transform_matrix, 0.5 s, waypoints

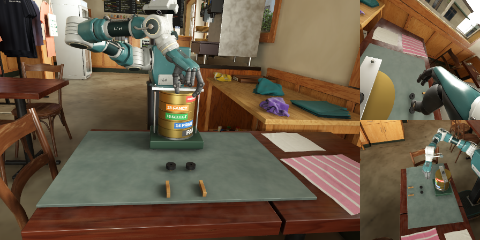R 548 -41 254, -4 2 -100, 60 80 -1, 47, tips 15 16 124, 24 78 126, 6 78 125, -10 40 66, -21 39 60. Base. Camera 1266 -282 412, -90 28 -33, 28 96 6
matrix: -0.798 0.601 -0.043 0.548 0.601 0.799 0.017 -0.041 0.044 -0.012 -0.999 0.254; gripper: 0.047; thumb: 0.015 0.016 0.124; index: 0.024 0.078 0.126; middle: 0.006 0.078 0.125; ring: -0.010 0.040 0.066; little: -0.021 0.039 0.060
base: 0.000 0.000 0.000

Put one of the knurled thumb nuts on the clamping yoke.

matrix: -0.999 0.037 -0.005 0.620 0.037 0.999 -0.009 -0.041 0.005 -0.009 -1.000 0.111; thumb: 0.015 0.015 0.124; middle: 0.006 0.078 0.126
